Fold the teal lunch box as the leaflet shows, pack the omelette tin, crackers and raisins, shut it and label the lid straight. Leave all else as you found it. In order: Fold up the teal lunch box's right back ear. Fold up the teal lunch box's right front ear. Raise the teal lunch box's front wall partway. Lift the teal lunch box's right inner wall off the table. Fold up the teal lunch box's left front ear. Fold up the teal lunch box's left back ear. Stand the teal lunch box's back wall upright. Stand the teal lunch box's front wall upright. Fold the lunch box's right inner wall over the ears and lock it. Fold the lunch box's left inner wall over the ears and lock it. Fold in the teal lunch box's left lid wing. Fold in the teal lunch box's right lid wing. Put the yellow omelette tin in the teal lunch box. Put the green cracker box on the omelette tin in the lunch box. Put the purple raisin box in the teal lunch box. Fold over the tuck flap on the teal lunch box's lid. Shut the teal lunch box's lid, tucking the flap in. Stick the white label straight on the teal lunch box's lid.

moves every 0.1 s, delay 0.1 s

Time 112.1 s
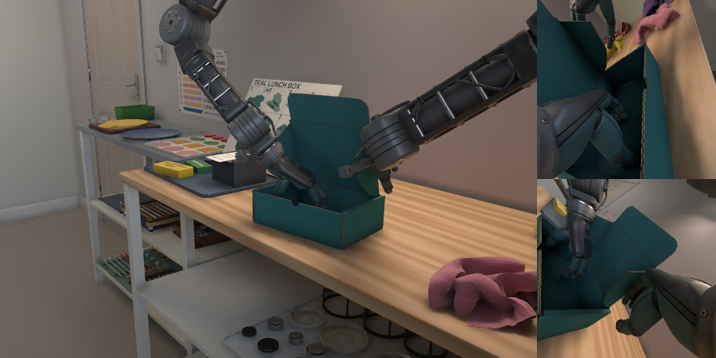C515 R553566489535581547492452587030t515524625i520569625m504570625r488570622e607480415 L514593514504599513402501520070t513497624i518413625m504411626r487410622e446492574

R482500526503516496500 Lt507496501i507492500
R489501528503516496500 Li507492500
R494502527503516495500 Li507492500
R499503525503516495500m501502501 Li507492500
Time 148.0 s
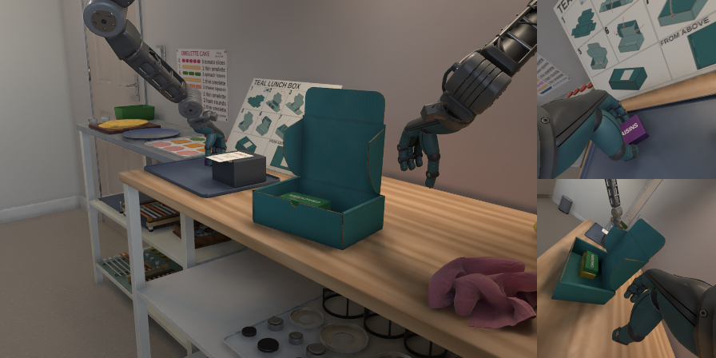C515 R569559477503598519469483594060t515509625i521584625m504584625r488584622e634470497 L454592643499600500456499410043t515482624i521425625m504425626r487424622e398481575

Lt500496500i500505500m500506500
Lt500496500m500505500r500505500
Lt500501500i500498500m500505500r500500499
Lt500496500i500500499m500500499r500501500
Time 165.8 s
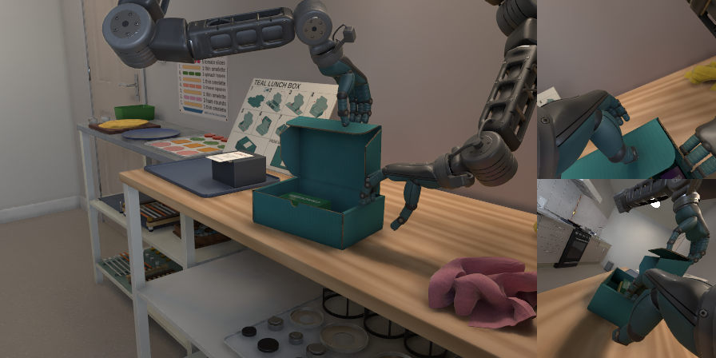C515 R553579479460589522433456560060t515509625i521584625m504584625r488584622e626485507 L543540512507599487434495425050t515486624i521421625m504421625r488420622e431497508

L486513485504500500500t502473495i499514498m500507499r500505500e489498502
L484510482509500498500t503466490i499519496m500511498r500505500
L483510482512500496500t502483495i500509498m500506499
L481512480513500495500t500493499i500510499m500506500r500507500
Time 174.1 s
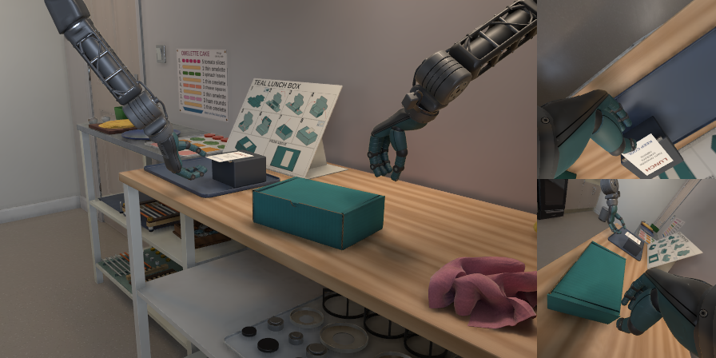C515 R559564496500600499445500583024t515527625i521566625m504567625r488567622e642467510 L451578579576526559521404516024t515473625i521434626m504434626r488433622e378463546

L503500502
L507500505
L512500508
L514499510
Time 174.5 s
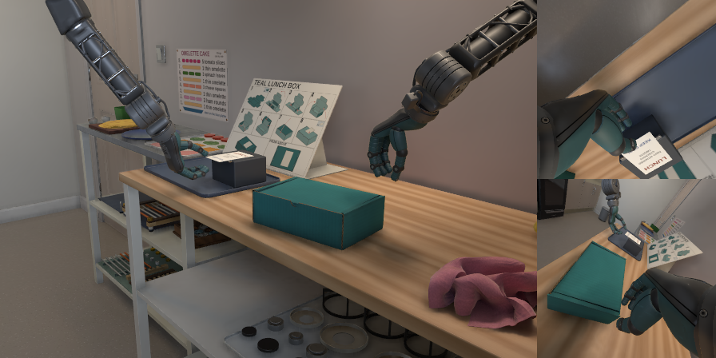C515 R559564496500600499445500583024t515527625i521566625m504567625r488567622e642467510 L453578580576526559521404516024t515473625i521434626m504434626r488433622e379464546

L514499509500501500500
L512499508
L509500506
L507500505
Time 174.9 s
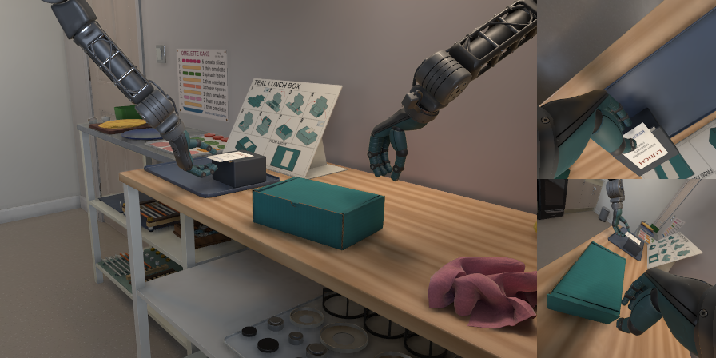C515 R559564496500600499445500583024t515527625i521566625m504567625r488567622e642467510 L458577584577526558521404516024t515473625i521434626m504434626r488433622e380466548

hold
hold
hold
L500500500t500494500i500507500m500506500r500505500
hold
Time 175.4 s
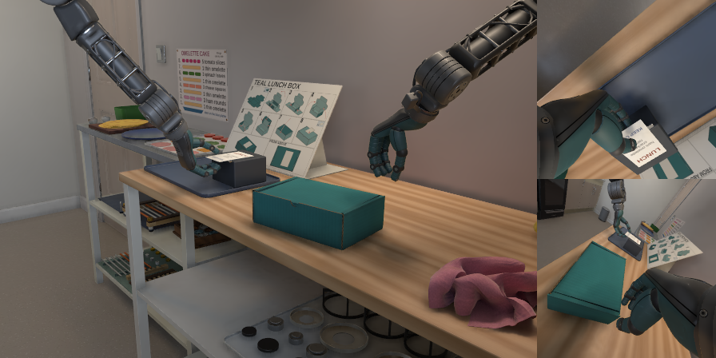C515 R559564496500600499445500583024t515527625i521566625m504567625r488567622e642467510 L459577585577526558521404516024t515473625i521434626m504434626r488433622e380467549

Lt500494499i500507499m500506499r500505500
Lt500494499i500507499m500506499r500505500
Lt500495500i500506500m500506500r500505500
Lt500497500m500505500r500505500
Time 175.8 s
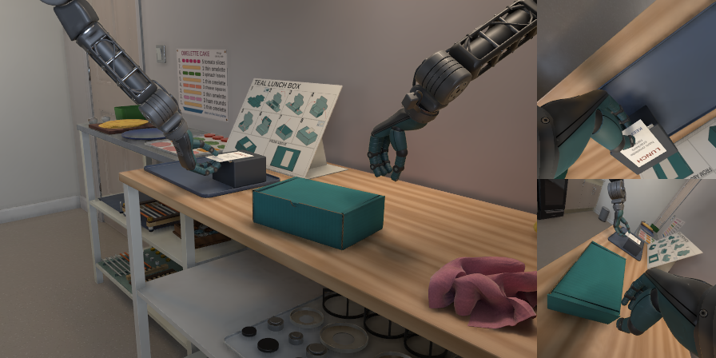C515 R559564496500600499445500583024t515527625i521566625m504567625r488567622e642467510 L460577585577526558521404516009t515466624i521442625m504441625r488439622e380467549

Lt500497500i500505500m500505500r500505500
Lt500496500m500505500r500505500
Lr500505500
Lt500499500m500501500r500507500
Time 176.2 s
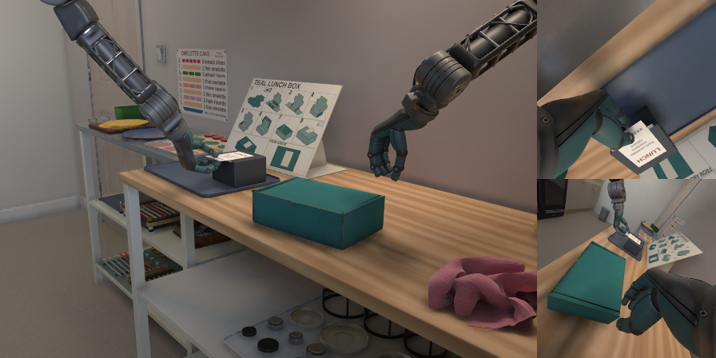C515 R559564496500600499445500583024t515527625i521566625m504567625r488567622e642467510 L460577585577526558521404516000t515462624i521448626m504448626r488446622e380467549

Lt500495498i499504499m500501499
Lt501491496i499507497m500502498
Lt501489496i499508497m500503498
Li500506497
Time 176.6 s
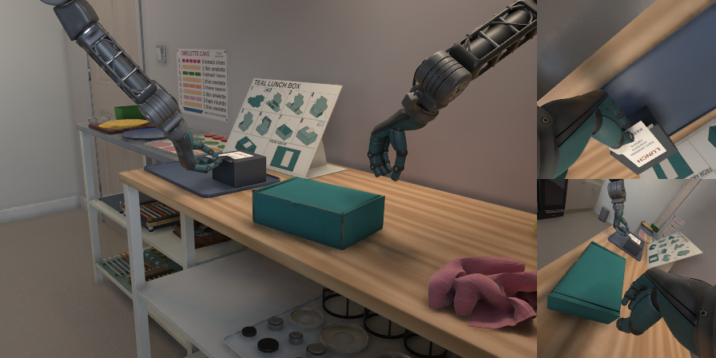C515 R559564496500600499445500583024t515527625i521566625m504567625r488567622e642467510 L460577585577526558521404516000t515461624i521449626m504448626r488452622e380467549

L500495500t501489496i500507497m501504498
L501486501
L503471500
L506455499
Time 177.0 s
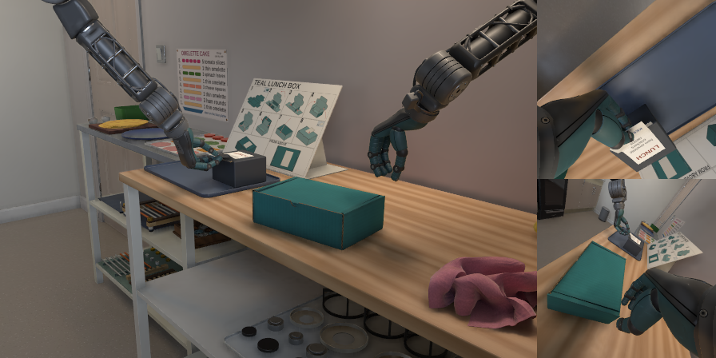C515 R559564496500600499445500583024t515527625i521566625m504567625r488567622e642467510 L460575585577526558521404516000t516460624i522449625m504449625r488453622e380465549

L512453488
L521464472500499500500
L529480456500498499500
L531492449501497499500
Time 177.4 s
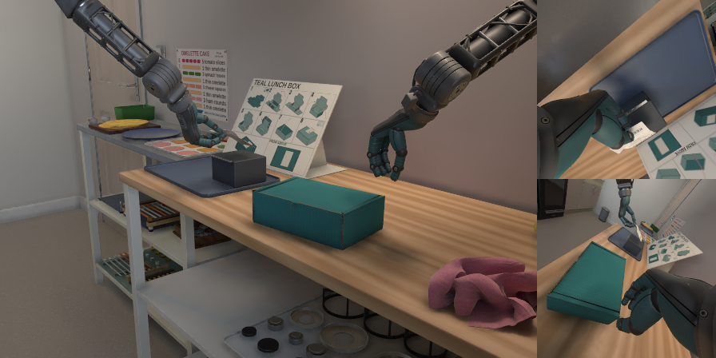C515 R559564496500600499445500583024t515527625i521566625m504567625r488567622e642467510 L465558580576527559522404516000t516460624i522449625m504449625r488453622e375456551

L530498447501496500500
L530500447500496500500
L530501447500497499500
L530501447500497499500
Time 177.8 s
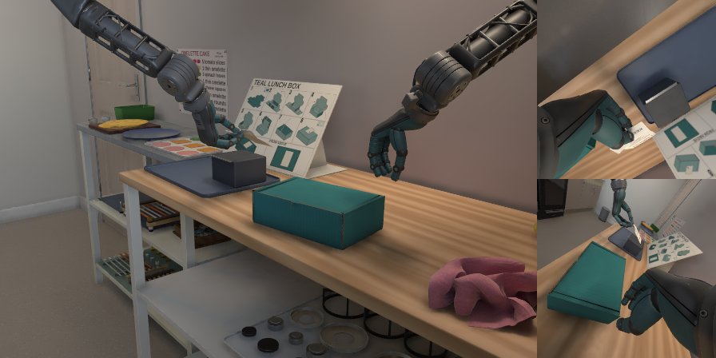C515 R559564496500600499445500583024t515527625i521566625m504567625r488567622e642467510 L478556559573526563520404517000t516460624i522449625m504449625r488453622e380466543

L530500447500496500500
L530500447499496501500
L529500447499497501500
L529500447499497501500
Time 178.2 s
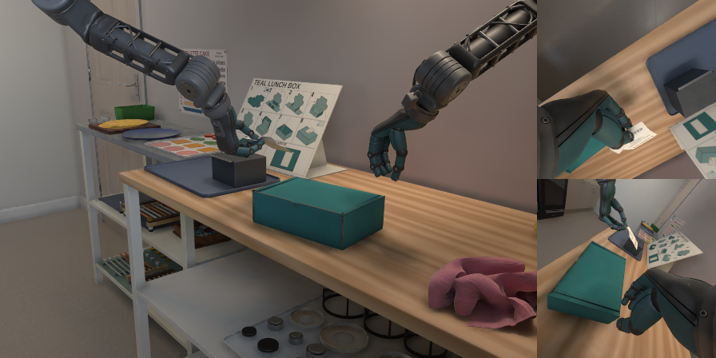C515 R559564496500600499445500583024t515527625i521566625m504567625r488567622e642467510 L490556537570526566519404518000t516460624i522449625m504449625r488453622e389477530

R498501502 L530500447499497501500
R494502504500499500500 L531500448499497501500
R490504507 L532502450499497501500
R486506509500498500500 L535505452499497501500
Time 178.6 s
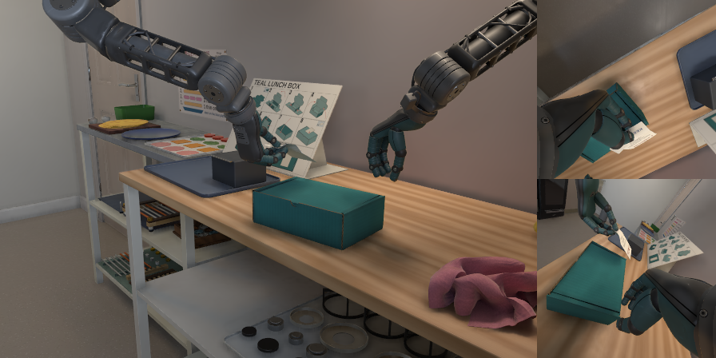C515 R558564497500600499444500583024t515527625i521566625m504567625r488567622e642467510 L503556516567528569520404520000t516460624i522449625m504449625r488453622e402485515

R486506510500498500500 L535511458499497501500e544514474
R486505510500498500500 L530520468
R488504509500498500500 L520526481499499500500
R491504507500498500500 L509527492
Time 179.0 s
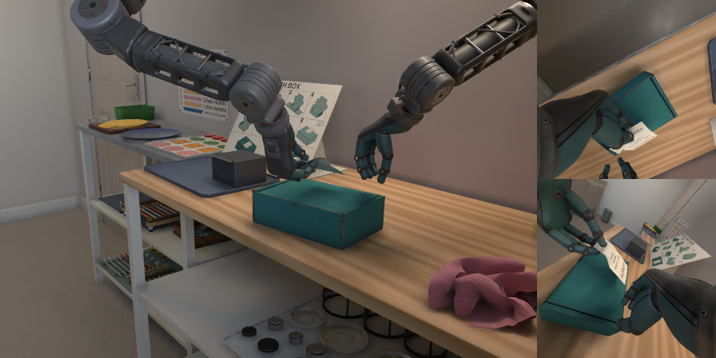C515 R552567501500600499442500582024t515527625i521566625m504567625r488567622e640471509 L517561499564529572520404521000t516460624i522449625m504449625r488453622e420491504

R494502504 L502520498
R498501502
L500502500
hold
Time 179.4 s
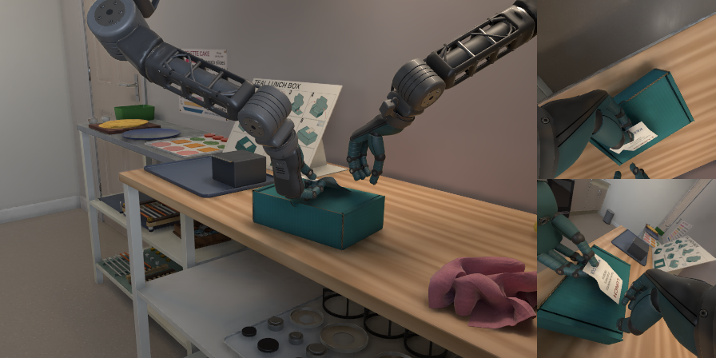C515 R549568503500600499441500580024t515527625i521566625m504567625r488567622e638473510 L519568496563529572519404522000t516460624i522449625m504449625r488453622e426493504

hold
hold
hold
R500500499
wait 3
R494500504501499499500 L502500501
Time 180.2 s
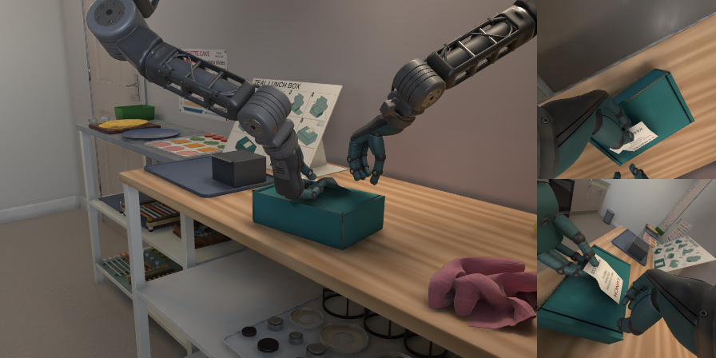C515 R549568502500600499441500580024t515527625i521566625m504567625r488567622e639473510 L519569496563530571520404522000t516460624i522449625m504449625r488453622e426493504

R486501509502498499500 L504500503
R478502515503497498500 L505500504
R475504517504497498500 L505500504
R476507515503498498500
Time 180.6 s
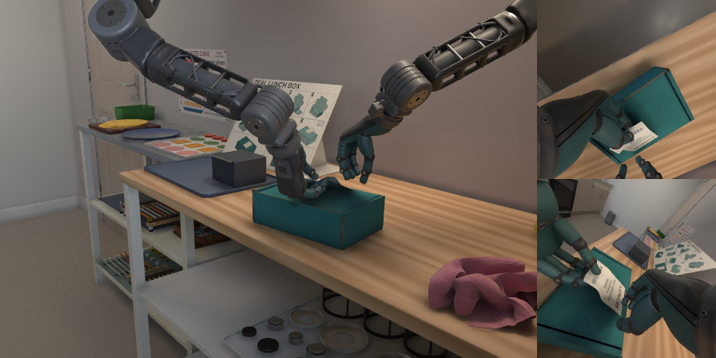C515 R543568507502600503438499579024t515527625i521566625m504567625r488567622e636476509 L521569498563529572520404522000t516460624i522449625m504449625r488453622e427493504

R481510512503498498500
R487512508503498498500
R493513503503498498500e490512502
R497511500
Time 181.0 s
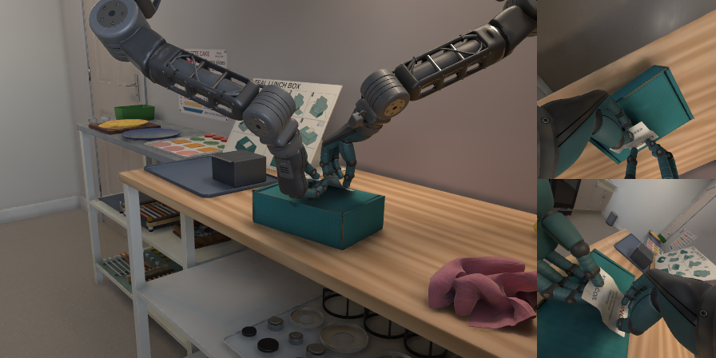C515 R536573511505600508436497577024t515527625i521566625m504567625r488567622e630483508 L521569498563530572520404522000t516460624i522449625m504449625r488453622e427493504

R499508500501499500500
R501505500
Rt501500500
hold
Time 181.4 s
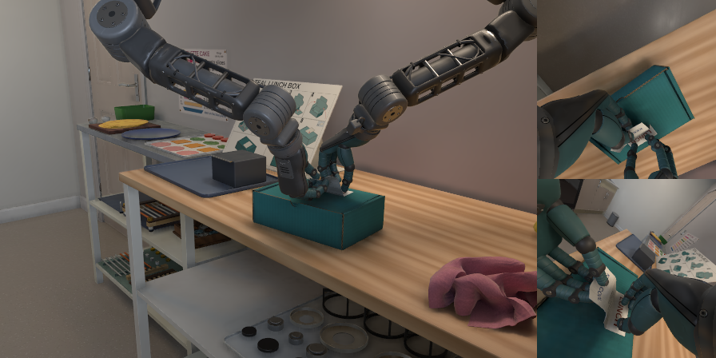C515 R535575511505600509435497576024t514528624i521566625m504567625r488567622e628485509 L521569498563530571520404522000t516460624i522449625m504448625r488453622e427494504

Rt502500500
Lt501492498i499505499m500503499
Lt500497499i500502499m500501499
Lt500501500i500499500m500499500r500499500
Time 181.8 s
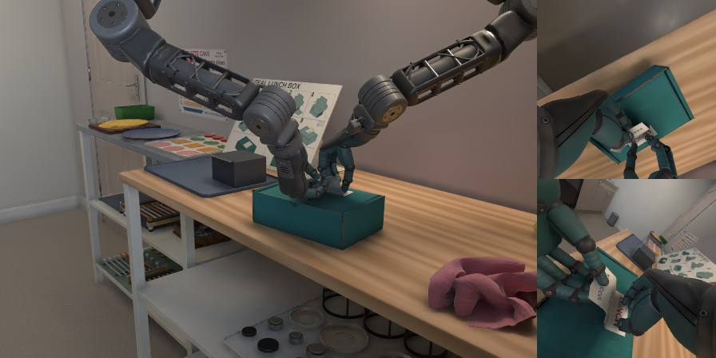C515 R535575511505600508435497576024t514527624i521566625m504567625r488567622e628485509 L521569498563530572520404522000t516461624i522449626m504448625r488453622e427494504

Lt500503500i500496500m500497500r500496500
Rt503500500 Lt500504499i501491501m500494500r500494500
Lt500507499i501486499m500491500r500487500
Rt503500501 Lt500505500i500484498
